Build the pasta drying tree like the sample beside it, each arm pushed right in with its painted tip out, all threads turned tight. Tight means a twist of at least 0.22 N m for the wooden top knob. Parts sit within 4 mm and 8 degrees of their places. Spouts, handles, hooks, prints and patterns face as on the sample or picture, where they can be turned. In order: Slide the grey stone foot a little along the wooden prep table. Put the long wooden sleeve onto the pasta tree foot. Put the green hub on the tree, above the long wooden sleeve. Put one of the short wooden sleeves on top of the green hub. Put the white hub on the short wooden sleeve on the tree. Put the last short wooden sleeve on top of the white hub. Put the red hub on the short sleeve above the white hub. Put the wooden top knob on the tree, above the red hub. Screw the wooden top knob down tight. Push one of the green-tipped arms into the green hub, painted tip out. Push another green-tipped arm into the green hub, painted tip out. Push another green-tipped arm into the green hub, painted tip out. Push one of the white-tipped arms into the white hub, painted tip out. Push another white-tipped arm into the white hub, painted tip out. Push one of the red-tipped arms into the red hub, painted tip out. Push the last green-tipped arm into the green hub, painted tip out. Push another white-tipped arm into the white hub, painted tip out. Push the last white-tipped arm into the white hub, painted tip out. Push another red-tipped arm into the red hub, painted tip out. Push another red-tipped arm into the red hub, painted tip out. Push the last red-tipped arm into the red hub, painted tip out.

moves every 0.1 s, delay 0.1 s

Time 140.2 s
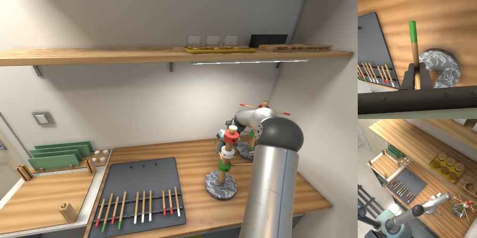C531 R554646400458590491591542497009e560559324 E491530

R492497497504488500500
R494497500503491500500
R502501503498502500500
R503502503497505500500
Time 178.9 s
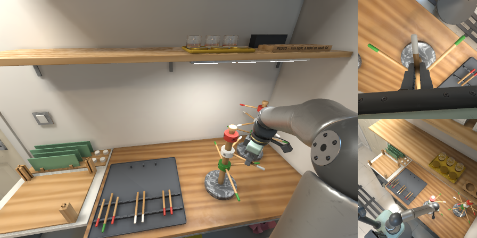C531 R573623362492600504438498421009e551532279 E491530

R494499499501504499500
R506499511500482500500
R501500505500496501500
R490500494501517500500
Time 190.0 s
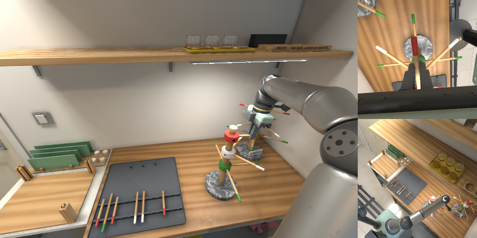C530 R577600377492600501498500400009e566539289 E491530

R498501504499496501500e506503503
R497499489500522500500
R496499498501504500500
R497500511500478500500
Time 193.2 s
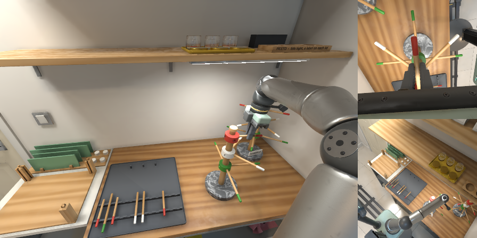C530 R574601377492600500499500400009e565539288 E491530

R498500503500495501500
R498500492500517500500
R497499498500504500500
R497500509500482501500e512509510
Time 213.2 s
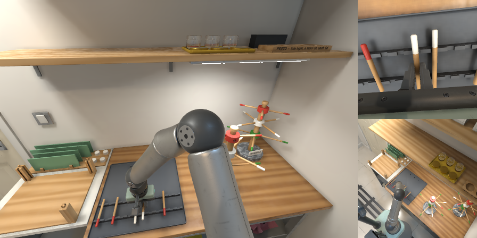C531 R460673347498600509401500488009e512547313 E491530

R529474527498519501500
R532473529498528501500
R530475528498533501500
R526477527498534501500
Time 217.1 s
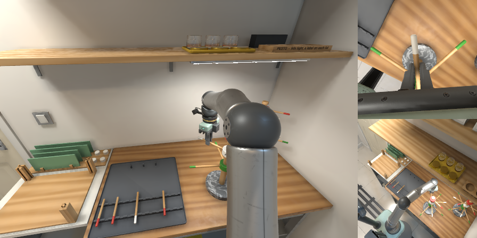C531 R538623395505600493572501569009e533543311 E491530

R491500487501477499500
R499499496500496500500
R512500510499522500500
R504501501499505500500
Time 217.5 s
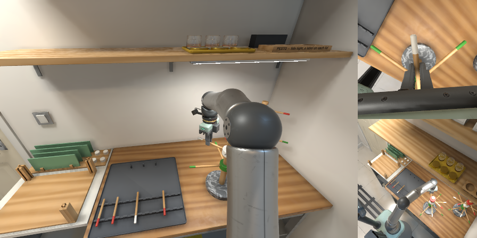C531 R538623395506600493571501570009e533543311 E491530

R492500487500479500500
R500499496500496500500
R511500510499522500500
R504501501499505500500
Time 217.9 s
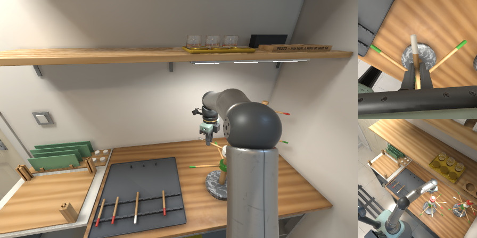C531 R537623394506600494567501574009e533541309 E491530

R492500488501479500500e503492487
R500499496501496499500
R512500510499522500500
R504501501498505500500
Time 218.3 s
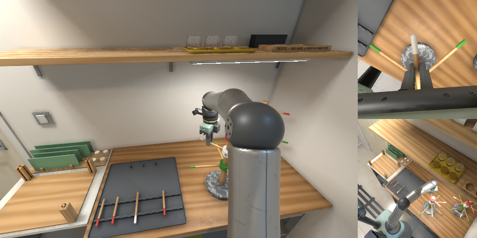C531 R539623394505600493571501570009e534542310 E491530

R492500487500479500500
R500500495501496499500
R512500510500522500500
R504501501499505500500
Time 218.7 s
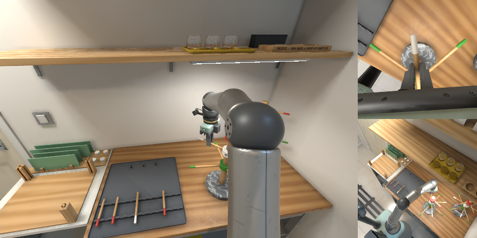C531 R538623393506600495567500574009e534541308 E491530

R492500487500479500500
R500499495500496500500
R511500509499522500500
R504501502499505499500
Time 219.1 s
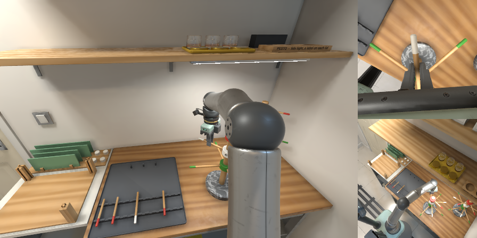C531 R539623394505600494571501570009e534542309 E491530

R493500488500480499500
R500499495500496500500
R511500509499520500500
R505501502499505500500e504501503
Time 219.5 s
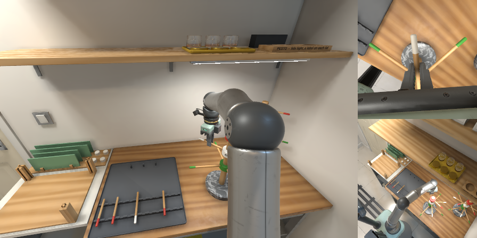C531 R539623393505600493571501570009e533542309 E491530

R494500489500481500500e503493488
R500499496500496499500e501498496
R511500508499519499500
R505500501499505500500
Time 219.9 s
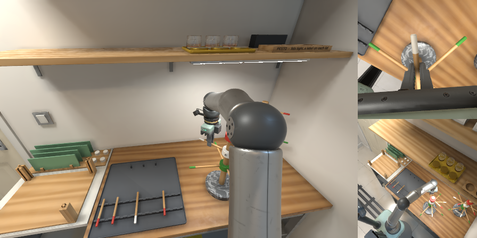C531 R539623392506600494567500574009e534541308 E491530

R495500489500482500500
R501500496500496499500
R511500508499518500500
R505500501499504500500
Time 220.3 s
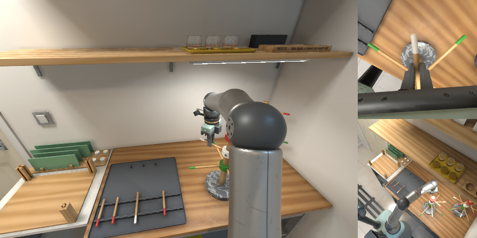C531 R539623393505600493571501571009e534542309 E491530

R496500490501483499500
R501500495501496499500
R510500506499517500500
R506500502499504500500
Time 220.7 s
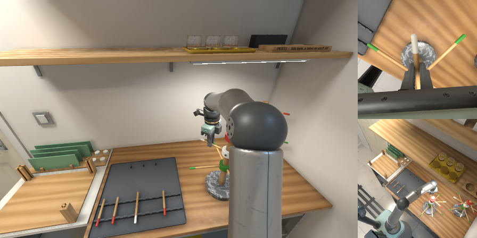C531 R539623392505600494570501571009e534541308 E491530

R498500491500484499500
R502499496500497499500
R510500506499516500500
R506500501499503499500
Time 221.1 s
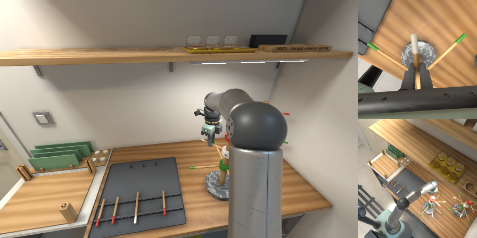C531 R539623392505600494567501574009e534540307 E491530

R498500491500485499500
R502500496500498499500
R510500506499516500500
R506500503499505500500
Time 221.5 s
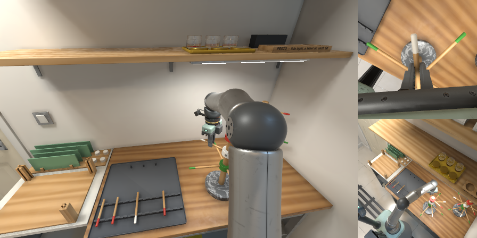C531 R540623392505600494570501571009e534541308 E491530

R497500492500487499500
R496500494500491499500
R500500502499503500500
R503500505499506500500
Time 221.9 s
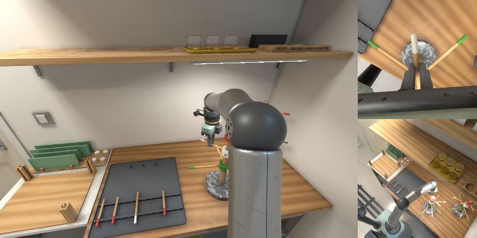C531 R539623391506600494565501576009e533541308 E491530

hold
hold
R501500501501500499514
hold
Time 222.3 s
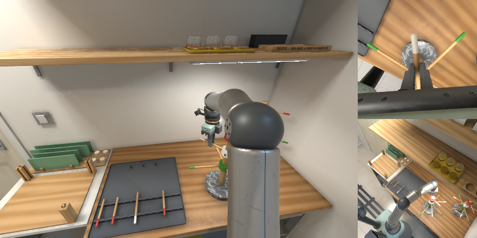C531 R539623392506600494566500575023e533541308 E491530

hold
hold
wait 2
R499489501e504500499
R497478501
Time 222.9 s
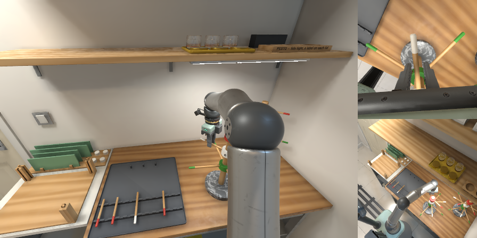C531 R539623392506600494566500575023e533541308 E491530

R489475496500498500500
R477478491500495501500
R464480484500487501500
R455484477499479502500
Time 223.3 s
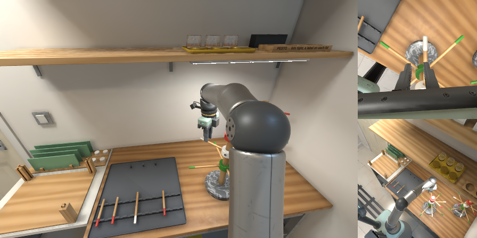C531 R529611388506600495558500582023e531538302 E491530

R455496474500473502500
R460510475500469502500
R464520477500468502500
R466525479500467502500
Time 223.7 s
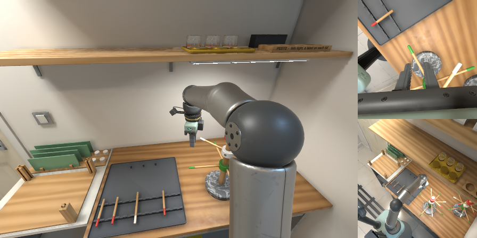C531 R511614377505600498516502599023e528534293 E491530

R468528480500467502500
R469529480501467502500
R469530481501467502500
R469530481501467501500
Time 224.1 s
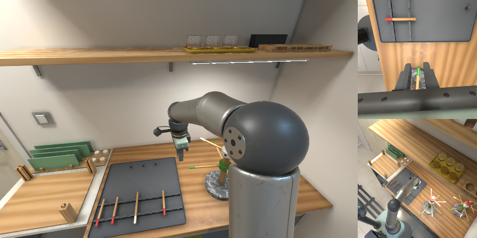C531 R496627368503600501465500594023e526533291 E491530

R469531482501467501500
R469531482501468501500
R469530483501468500500
R468530482501467500500
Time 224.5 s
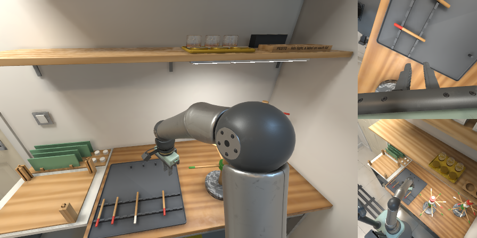C531 R484639361501600503428499569023e524534292 E491530

R468530482502467500500e493506515
R468529483502467499500e492508517
R466529483502468499500
R464530482502469499500
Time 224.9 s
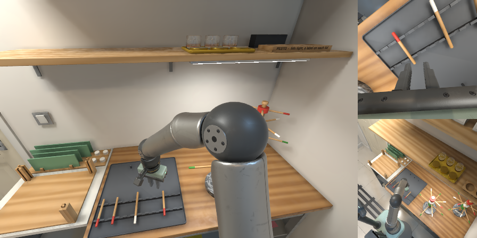C531 R470653353500600506403499524023e520537299 E491530

R462532480502473499500
R462533480501479500500
R469527484501488500500
R479518490501496500500
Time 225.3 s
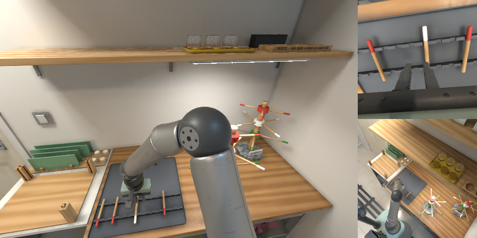C531 R452668344499600509401500486023e508545309 E491530

R489509495500499500500
hold
hold
hold
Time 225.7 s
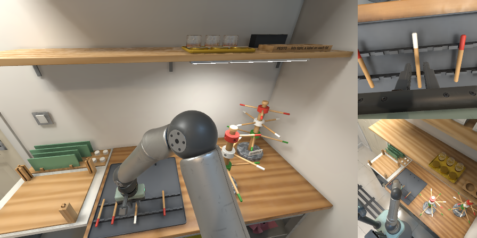C531 R449671343499600509401500485023e505546310 E491530

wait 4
R501499500
hold
R500500500
hold
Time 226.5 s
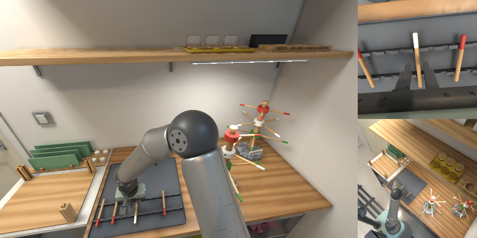C531 R449670343499600509401500485023e505546310 E491530

R500506501
R500516501
R500522502
R500522502
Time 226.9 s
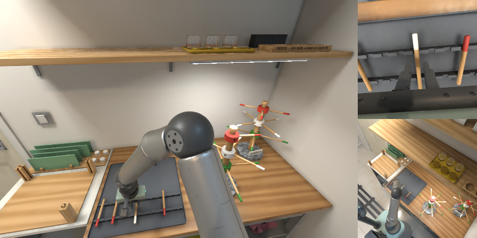C531 R449675343499600508401500485023e504548311 E491530

R499516501
hold
R500501500
hold
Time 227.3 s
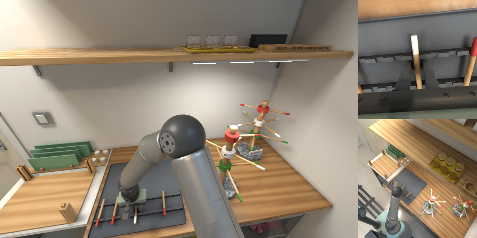C531 R449680344499600509401500485023e501551314 E491530

R500500500500500500477
hold
hold
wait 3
R501490500
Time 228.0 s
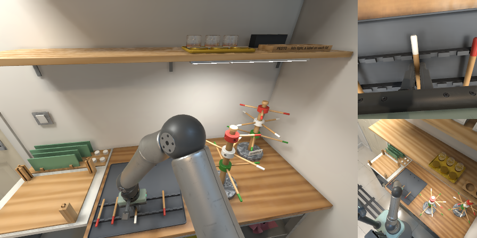C531 R449680344499600509401500485009e501551314 E491530

R504480500
R517475501500501500500
R531473502500504500500e530481486
R542469503500509500500
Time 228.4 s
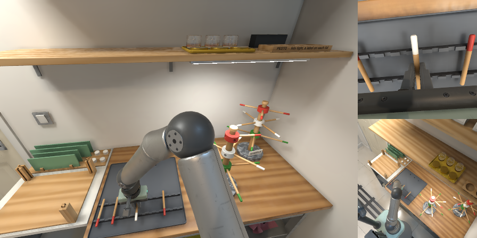C531 R453673344499600509401500486009e506547310 E491530

R550466503499514500500
R552464501499517500500
R553464501499519500500
R553465501499519499500
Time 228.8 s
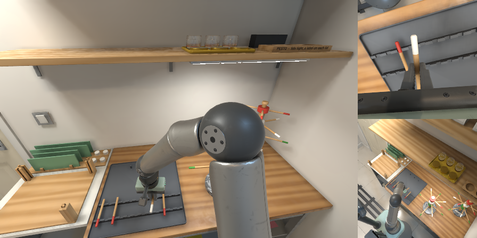C531 R473658345500600509400499505009e521536297 E491530

R554466501499519499500
R554468504500520499500
R555469508500520499500
R556470510500519500500
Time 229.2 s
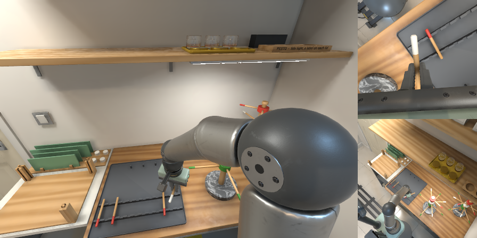C531 R501641346503600508408500539009e529529274 E491530

R556471511500518500500
R555471511500516499500
R552473511500513499500
R542480509500508499500
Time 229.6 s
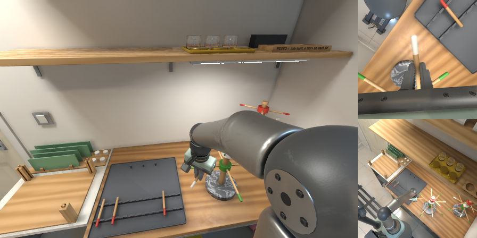C531 R525628351505600507421500561009e530528267 E491530

R529487507
R514494504500501499500
hold
R500500501
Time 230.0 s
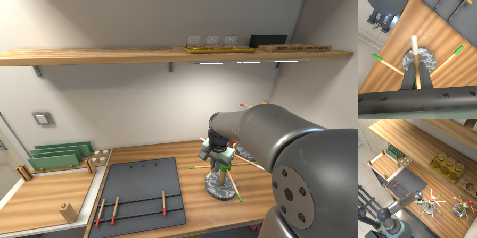C531 R536623353506600506424500565009e531528267 E491530

hold
hold
R502500502
R505500505500499500500
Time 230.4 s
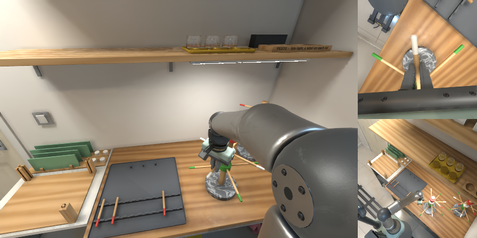C531 R536623354506600506424500565009e531528267 E491530

R506501506
R505501505500499500500
R507500502500493500500
R508499500500491500500
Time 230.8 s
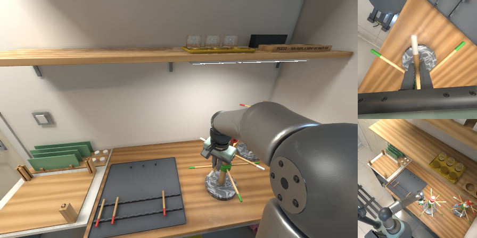C531 R538623356506600506422500563009e532529269 E491530

R499499506501508500500
R491500513500523500500
R501500504500502500500
R514500492501477500500
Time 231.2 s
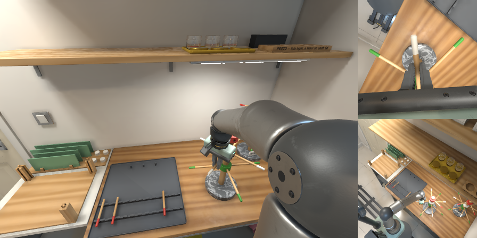C531 R537623358506600505430500571009e532529272 E491530

R504500499501496500500
R490500511500522499500
R499500504500504499500
R513500492501478500500
